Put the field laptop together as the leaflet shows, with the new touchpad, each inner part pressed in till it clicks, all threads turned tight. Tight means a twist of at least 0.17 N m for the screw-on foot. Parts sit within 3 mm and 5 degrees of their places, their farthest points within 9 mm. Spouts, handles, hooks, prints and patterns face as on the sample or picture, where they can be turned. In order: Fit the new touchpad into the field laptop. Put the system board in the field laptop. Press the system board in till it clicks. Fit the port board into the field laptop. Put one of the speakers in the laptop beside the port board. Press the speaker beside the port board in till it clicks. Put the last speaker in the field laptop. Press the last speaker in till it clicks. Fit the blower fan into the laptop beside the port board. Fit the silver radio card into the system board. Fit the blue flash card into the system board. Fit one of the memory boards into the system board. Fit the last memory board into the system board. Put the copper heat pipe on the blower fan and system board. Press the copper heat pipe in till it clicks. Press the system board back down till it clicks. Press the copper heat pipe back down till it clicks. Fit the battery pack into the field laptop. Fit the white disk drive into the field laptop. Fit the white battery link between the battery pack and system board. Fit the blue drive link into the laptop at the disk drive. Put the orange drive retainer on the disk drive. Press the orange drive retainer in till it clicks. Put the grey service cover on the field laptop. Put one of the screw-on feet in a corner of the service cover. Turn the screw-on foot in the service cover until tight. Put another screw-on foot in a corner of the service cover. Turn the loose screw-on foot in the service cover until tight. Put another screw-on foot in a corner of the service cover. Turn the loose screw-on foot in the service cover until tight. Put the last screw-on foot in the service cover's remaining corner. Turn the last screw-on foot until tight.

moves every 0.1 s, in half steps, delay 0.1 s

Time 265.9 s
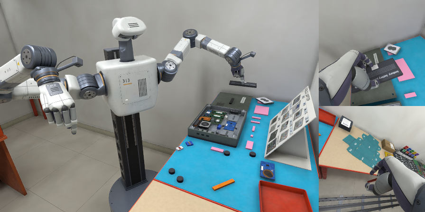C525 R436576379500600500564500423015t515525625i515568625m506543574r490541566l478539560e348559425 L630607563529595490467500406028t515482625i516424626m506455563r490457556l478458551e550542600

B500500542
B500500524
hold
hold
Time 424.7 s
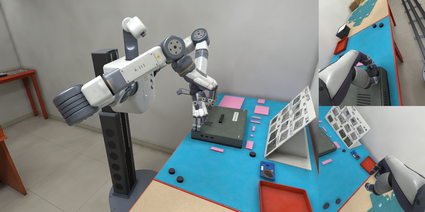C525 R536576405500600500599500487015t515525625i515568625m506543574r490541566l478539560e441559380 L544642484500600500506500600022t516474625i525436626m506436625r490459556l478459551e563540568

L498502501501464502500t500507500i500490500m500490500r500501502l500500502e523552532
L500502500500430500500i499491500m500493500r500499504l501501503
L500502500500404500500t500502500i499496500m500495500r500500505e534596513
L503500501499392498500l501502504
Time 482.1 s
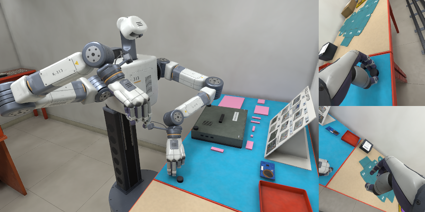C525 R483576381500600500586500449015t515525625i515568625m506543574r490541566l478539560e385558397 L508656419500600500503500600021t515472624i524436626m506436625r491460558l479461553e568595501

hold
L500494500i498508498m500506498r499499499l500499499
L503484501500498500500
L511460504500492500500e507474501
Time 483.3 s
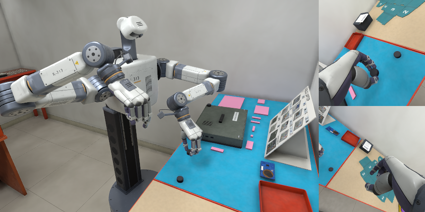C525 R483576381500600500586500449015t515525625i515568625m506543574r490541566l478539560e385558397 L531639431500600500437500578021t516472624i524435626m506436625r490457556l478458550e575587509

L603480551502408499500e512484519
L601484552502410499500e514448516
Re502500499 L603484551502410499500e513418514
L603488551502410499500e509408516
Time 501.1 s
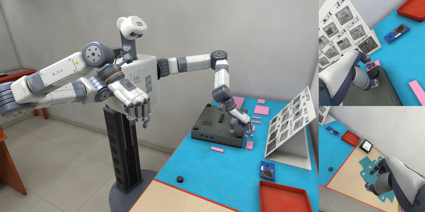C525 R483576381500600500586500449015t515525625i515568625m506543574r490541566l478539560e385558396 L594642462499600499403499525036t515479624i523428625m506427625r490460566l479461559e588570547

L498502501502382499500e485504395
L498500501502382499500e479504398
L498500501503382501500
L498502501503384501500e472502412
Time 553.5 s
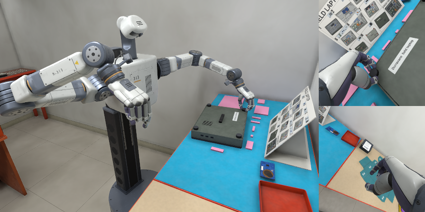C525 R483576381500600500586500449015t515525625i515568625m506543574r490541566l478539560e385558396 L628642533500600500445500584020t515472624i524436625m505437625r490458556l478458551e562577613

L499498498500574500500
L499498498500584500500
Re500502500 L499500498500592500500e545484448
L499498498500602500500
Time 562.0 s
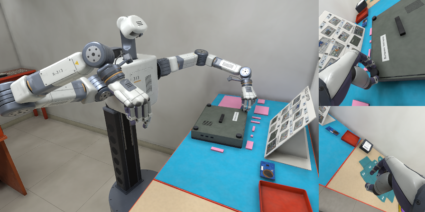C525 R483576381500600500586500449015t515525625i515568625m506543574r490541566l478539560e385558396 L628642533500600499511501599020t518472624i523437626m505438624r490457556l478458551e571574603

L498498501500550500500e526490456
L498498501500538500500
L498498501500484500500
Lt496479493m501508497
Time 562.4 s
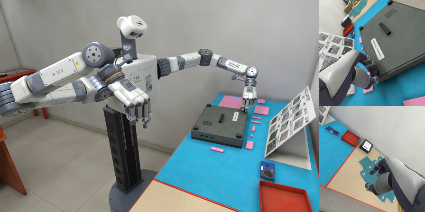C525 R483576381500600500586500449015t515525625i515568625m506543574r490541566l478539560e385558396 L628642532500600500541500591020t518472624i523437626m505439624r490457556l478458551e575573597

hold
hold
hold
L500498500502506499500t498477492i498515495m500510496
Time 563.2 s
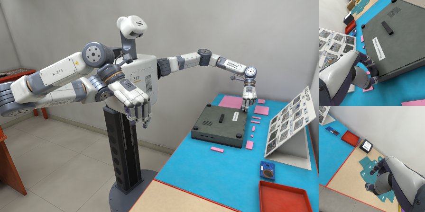C525 R483576381500600500586500449015t515525625i515568625m506543574r490541566l478539560e385558396 L628642533500600500535500594020t516472624i523437626m506438625r490457556l478458551e575573597

L497498499500538500500
L498498501500526500500
L498498501t495476491m501508496
hold
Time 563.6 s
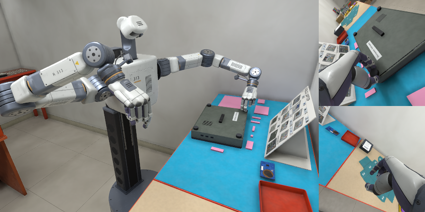C525 R483576381500600500586500449015t515525625i515568625m506543574r490541566l478539560e385558396 L628642533500600500556500583019t518472624i523437626m505439624r490457556l478458551e578574591

Lt494477491
hold
L498498501500498500500t496488497i499508498m500504499
L498498501500492500500t500500501i499500500m499500500
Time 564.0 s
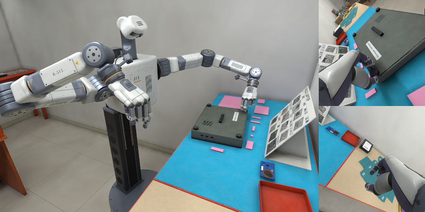C525 R483576381500600500586500449015t515525625i515568625m506543574r490541566l478539560e385558396 L628642532500600500556500583020t518472624i523437626m506439624r490457556l478458551e578574591

L498486501500488500500t500502500i500498500m500498500
L498470501502486499500t500503500i500496500m500496500
L500440500500488500500t499506499i500491499m501491500r500501502l500501501
L500408500500492500500t498505500i500492500r500503503l500500503
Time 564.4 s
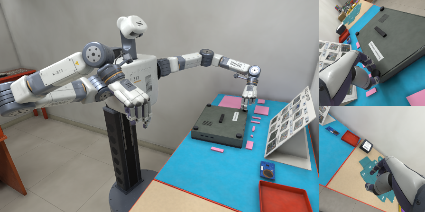C525 R483576381500600500586500449015t515525625i515568625m506543574r490541566l478539560e385558396 L628637533500600500549500587028t518476624i523432626m506434625r490457556l478458551e576573594

L500396500t498503500i501496499r500501505l500501504
L500406500t498500500r500501503l501503504
L500436500r500499505l501502505
Lm500499500r500501505
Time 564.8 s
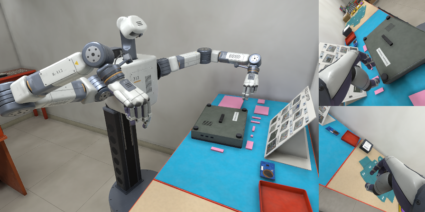C525 R483576381500600500586500449015t515525625i515568625m506543574r490541566l478539560e385558396 L627619533500600500548500588036t516479624i524428625m506428625r490459561l478461556e575570596

L500492500t499500500r500501505
Ll500500502
L500500500
hold
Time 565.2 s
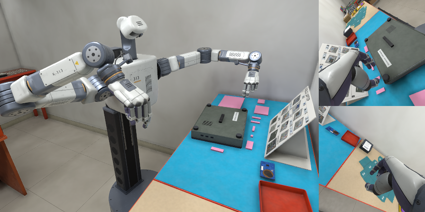C525 R483576381500600500586500449015t515525625i515568625m506543574r490541566l478539560e385558396 L628618533500600500548500588036t515479624i524428625m506428625r490460566l478461559e575570596

hold
hold
hold
hold
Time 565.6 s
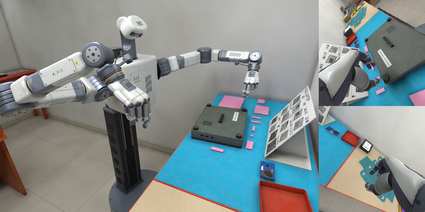C525 R483576381500600500586500449015t515525625i515568625m506543574r490541566l478539560e385558396 L628618533500600500548500588036t515479624i524428625m506428625r490460566l478461560e575570596

hold
hold
hold
hold
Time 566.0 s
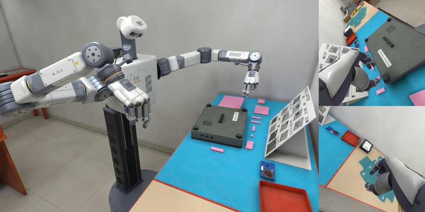C525 R483576381500600500586500449015t515525625i515568625m506543574r490541566l478539560e385558396 L628618533500600500548500588036t515479624i524428625m506428625r490460566l478461560e575570596

done
